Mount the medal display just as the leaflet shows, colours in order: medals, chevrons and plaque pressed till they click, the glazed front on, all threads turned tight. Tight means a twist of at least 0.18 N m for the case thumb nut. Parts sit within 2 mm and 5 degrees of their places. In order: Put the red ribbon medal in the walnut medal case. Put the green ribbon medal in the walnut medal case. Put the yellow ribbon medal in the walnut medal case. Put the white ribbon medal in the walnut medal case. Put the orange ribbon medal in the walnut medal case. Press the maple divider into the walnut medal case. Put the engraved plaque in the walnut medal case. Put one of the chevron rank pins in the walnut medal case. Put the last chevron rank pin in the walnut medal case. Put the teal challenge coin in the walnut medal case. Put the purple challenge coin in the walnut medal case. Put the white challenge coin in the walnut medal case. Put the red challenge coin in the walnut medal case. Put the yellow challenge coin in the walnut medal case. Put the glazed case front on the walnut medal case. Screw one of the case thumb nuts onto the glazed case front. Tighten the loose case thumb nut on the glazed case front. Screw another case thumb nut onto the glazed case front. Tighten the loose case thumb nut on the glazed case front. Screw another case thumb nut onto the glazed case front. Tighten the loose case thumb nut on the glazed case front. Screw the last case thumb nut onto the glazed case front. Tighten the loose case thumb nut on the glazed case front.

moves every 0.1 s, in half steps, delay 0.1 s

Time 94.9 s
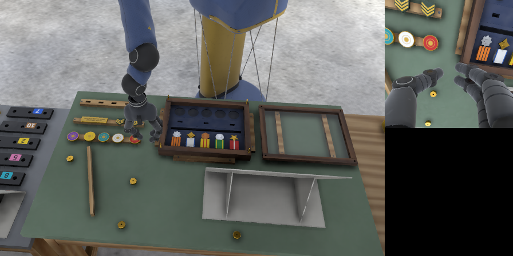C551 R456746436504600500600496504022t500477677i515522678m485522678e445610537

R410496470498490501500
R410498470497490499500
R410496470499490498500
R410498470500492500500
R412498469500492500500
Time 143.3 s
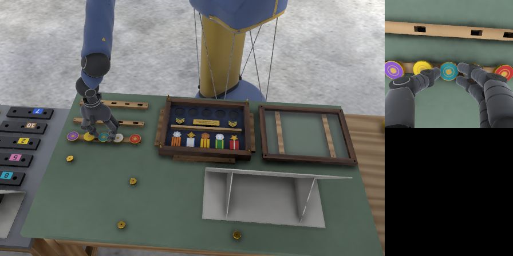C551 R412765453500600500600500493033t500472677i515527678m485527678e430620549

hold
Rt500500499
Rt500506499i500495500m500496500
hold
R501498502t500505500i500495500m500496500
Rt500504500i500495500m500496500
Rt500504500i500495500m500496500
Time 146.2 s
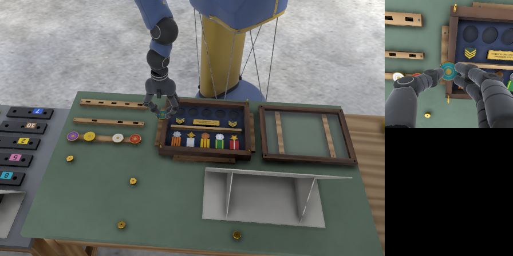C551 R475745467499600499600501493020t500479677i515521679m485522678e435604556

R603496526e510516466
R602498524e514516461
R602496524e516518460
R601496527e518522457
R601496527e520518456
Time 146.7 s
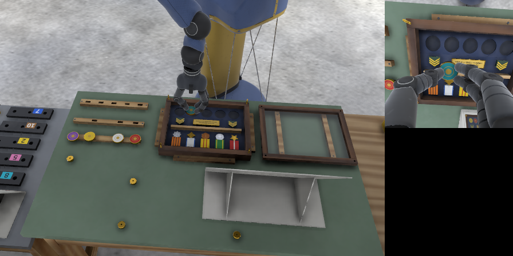C551 R503745473499600499600501493020t500479677i515521679m485522678e439607547

R601498527e527516452
R601498527e535510450
R601498527
R598506524e537522445
R587518521e536528443
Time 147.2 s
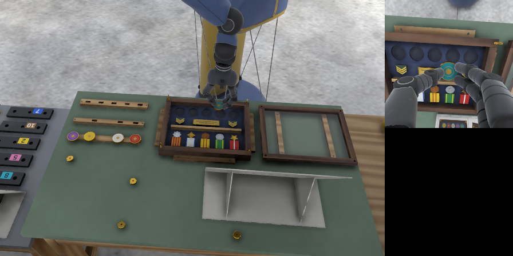C551 R531746480499600499600501493020t500479677i515521679m485522678e450608534

R573532519e550506449
R550544515e548504457
R530548510e526522464
R512540505e506528477
R502524504
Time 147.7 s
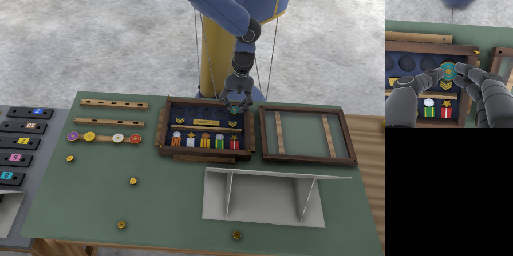C551 R546757483499600500600501493020t500479677i515521679m485522678e463610520

R499508503
hold
hold
R498502501500500491500
R498506501499500485500
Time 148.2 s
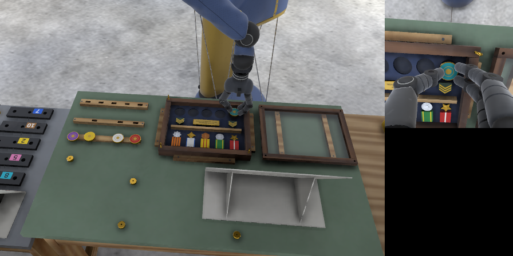C551 R546760483501600500600499493020t500479677i515521679m485522678e464612519

R497508504
R499506503
R504508503
R504508503
R499504503
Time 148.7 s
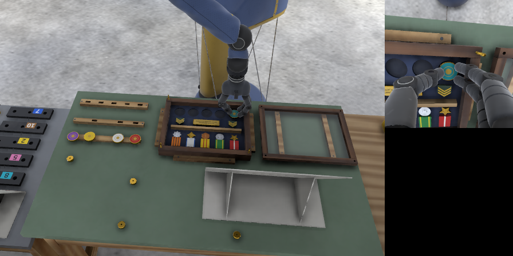C551 R546763483506600499600493493020t500479677i515521678m485521678e456618520

hold
hold
hold
R501498502m500482492
R499494503t500516493i500486495m500487495
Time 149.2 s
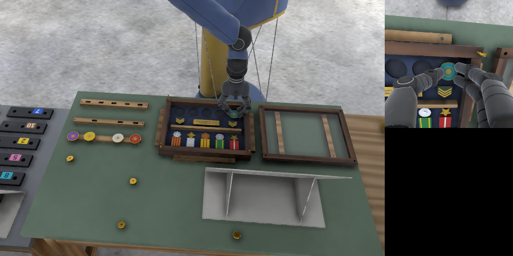C551 R546764483507600499600493493020t500479677i515521678m485521679e456619520

Rt500504498i500497498m500497498
R496490502t500494500i500505500m500504500
R496478502t500493500i500506500m500506500
R496466502i500506500m500506500
R492450502i500503500m500503500
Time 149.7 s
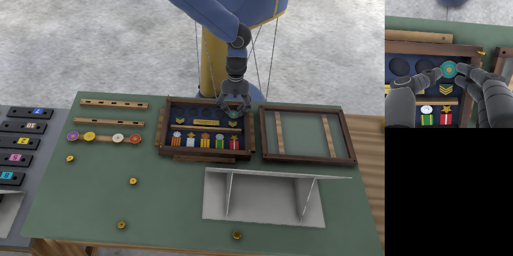C551 R545761483507600499600493493029t500473676i515525678m485525678e455618521

R479438499i500501500e476476537
R454440494e488440556
R433446492e497422564
R415462487e480450562
R402482485501500502500
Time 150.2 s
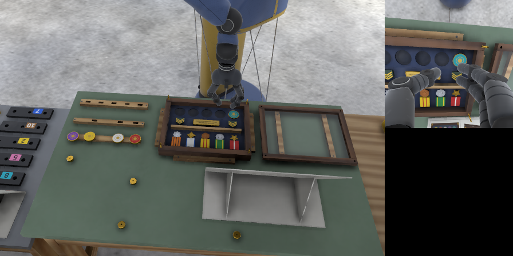C551 R533746481507600499600493493033t500472677i515527678m485527678e451605535

R397496483
R397498483
R398496485500500504500e482488539
R398496485e488484533
R398496485e488488529
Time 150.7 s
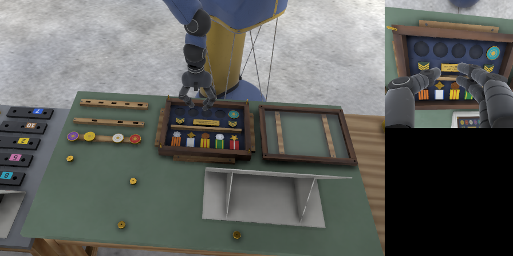C551 R504746476506600500600494493033t500472677i515527678m485527678e441602549

R397496483
R398498485499500503500
R398498485
R398496485500500504500
R398496485e501496506
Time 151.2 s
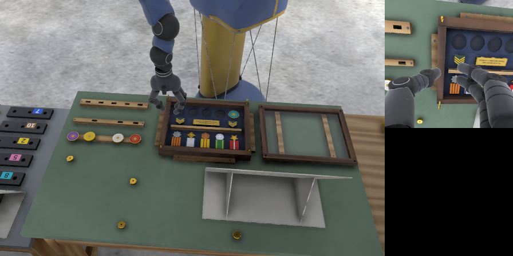C551 R475746471506600500600494493033t500472677i515527678m485527678e437599558

R398496485e500498504
R397496483497500504500
R397496483
R396496486
R398496485
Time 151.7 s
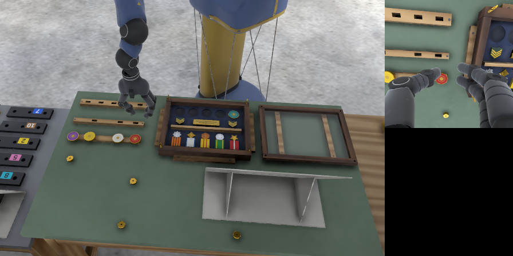C551 R446746466504600500600496493033t500472677i515527678m485527678e437598561

R398498485500500504500
R398498485
R398496485e500520473
R396496486e499524471
R398496485e498528470
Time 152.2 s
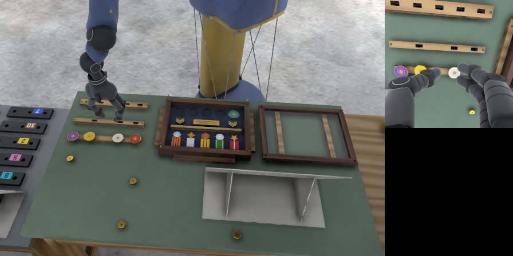C551 R417745461503600500600497493033t500472677i515527678m485527678e436601558

R398498485
R399500487500500504500
R401512488
R406526487
R430542491497500504500
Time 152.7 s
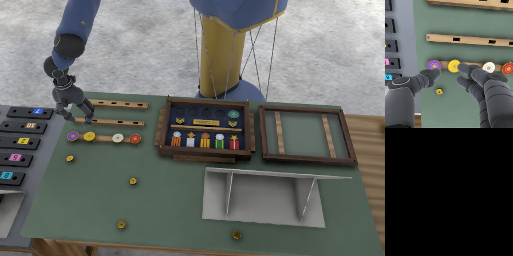C551 R389748456502600501600498494033t500472677i515527678m485527678e435608551

R457552495
R481544498
R495530503
R502514504
hold
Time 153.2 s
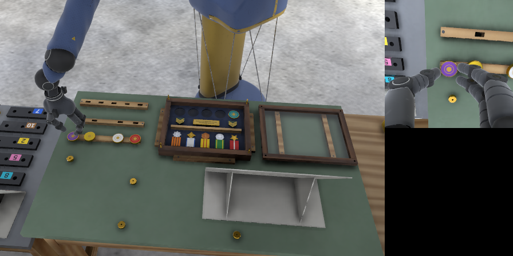C551 R380759455501600500600499494033t500472677i515527678m485527678e432619546

hold
R500508500501504502500
R501520497501508502500
R504522498500510500500
R503516501498508501500
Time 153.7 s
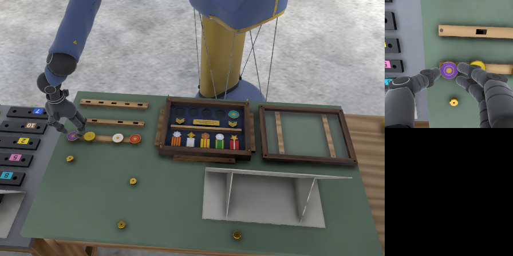C551 R381763454500600501599500490033t500472677i515527678m485527678e431622544

R502506504498504501500
hold
hold
hold
R501498502t500504500i500496500m500496500
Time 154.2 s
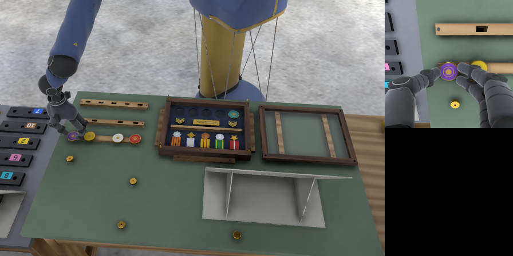C551 R381765454500600500599500487033t500472677i515527678m485527678e430624545

R501500502t500505500i500495500m500495500
Rt500505500i500495500m500495500
Rt500505500i500495500m500495500
Rt500505500i500495500m500495500
Rt500505500i500499500m500500499
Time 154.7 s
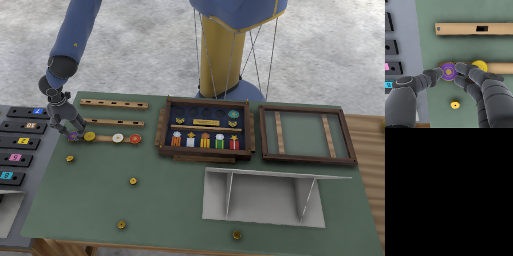C551 R381765454500600500599500487021t500478677i515521678m485522679e430624545

Rt500501500i500499500m500498500
Rt500509496i500492497m500492497
Rt500517493i500485495m500484495
R500490504t500524489i500480492m500479492
R502478504
R504456503
R512438505
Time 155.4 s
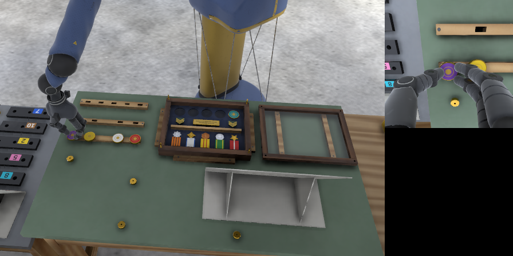C551 R381762454500600500599500487020t500479677i515521678m485522679e431623545

R534424510
R561420514
R583442518
R599470521
R605488520e510478511
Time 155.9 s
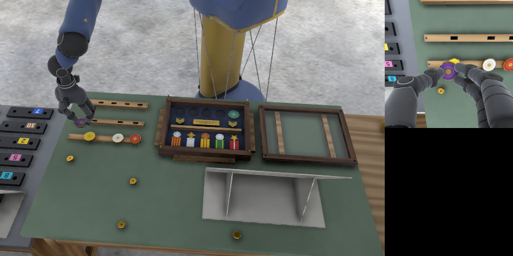C551 R396746457499600499599501487020t500479677i515521678m485522679e434608553

R604496523502498499500e508482507
R606496522e504488507
R607496524e502492508
R605496525501498497500e503494505
R607496524e501496502
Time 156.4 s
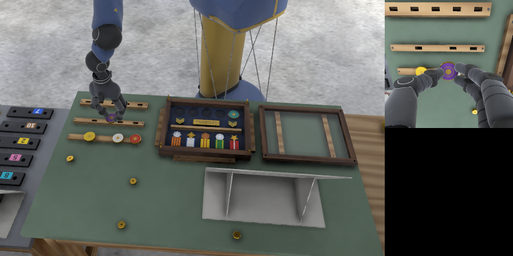C551 R425745463499600500599501488020t500479677i515521678m485522679e436600559

R606496522e501500497
R606498522e502502495
R607498524e503504492
R607496524501498497500e502504490
R604494523e502506486
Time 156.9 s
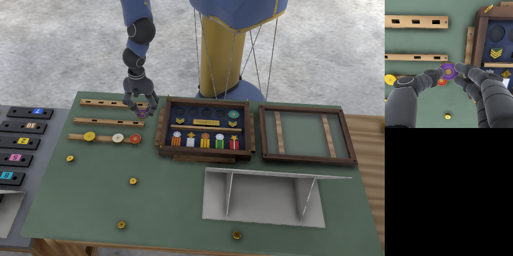C551 R455746468499600500599501489020t500479677i515521678m485522679e438597560

R605496525e503510480
R607498524499498498500e506512477
R607498524
R605496525
R607496524502498499500
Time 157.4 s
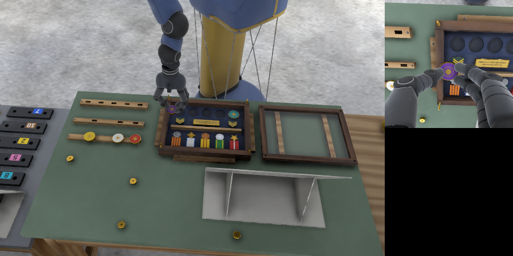C551 R484745474499600499600501490020t500479677i515521678m485522679e440597556

R604498523e519516454
R606498522e520514456
R605496525e520516456
R605500525501498497500e525518451
R602514524e531522442
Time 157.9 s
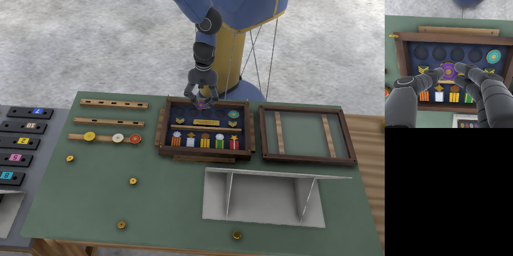C551 R513746480499600500600501491020t500479677i515521678m485522679e446600545

R591532521e534530435
R565546516e524536443
R537552510
R516542505
R505526504499498498500
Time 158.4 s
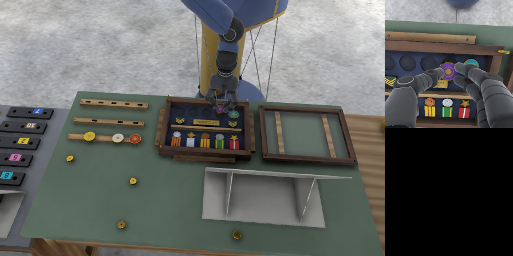C551 R531757484499600501600501492020t500479677i515521678m485522679e456606529

R502510504
hold
hold
hold
R500502504
R501508506
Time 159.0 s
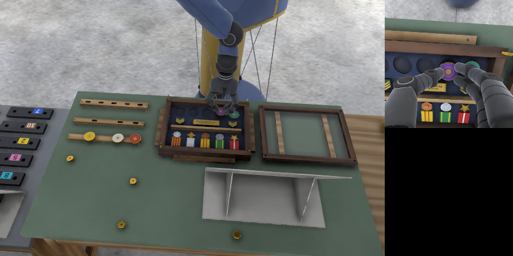C551 R532760484500600500600500493020t500479677i515521678m485522679e456609527

R501508506
R500506504
R499508503
R499510503
R501506502
